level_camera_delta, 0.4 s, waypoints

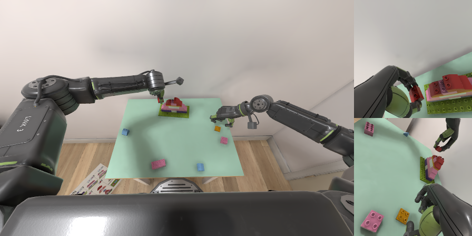R 233 546 337, 1 100 -1, -93 1 37, 28, tips 16 17 107, 16 77 108, 6 44 74, -10 40 67, -21 39 60. L -92 480 466, 0 100 -1, 23 0 -97, 26, tips 15 -26 124, 24 -67 125, 6 -67 125, -10 -43 56, -22 -42 51. Base. Head -1 55. Camera 1348, 0 82 57, 100 0 0

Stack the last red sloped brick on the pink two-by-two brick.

R500500500500500500499t500500500i500500499m500500500r500501500l500500500 L549499508501540499485t502476492i498511497m499512495r500500500l501500500 B500500500 E499500
